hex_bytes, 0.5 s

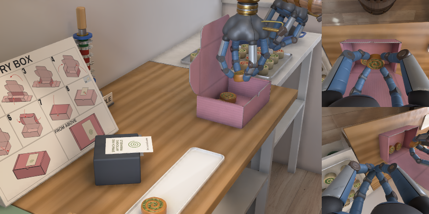R 377 490 1509, -48 84 -26, -87 -49 5, 12, tips 0 -17 177, 10 -1 176, -1 14 177, -10 -1 176. L 242 508 1297, -1 100 0, 22 0 -98, 50, tips 0 35 178, 36 0 179, 0 -35 179, -34 0 178. Base. Camera 647, 0 43 90, 100 1 0

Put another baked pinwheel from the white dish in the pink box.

7FB802804800800800FF98008B279B6FC80076680671D7678DD80E76992D5DB93770391B81DD1E800800800800800800800800800800800800800800800
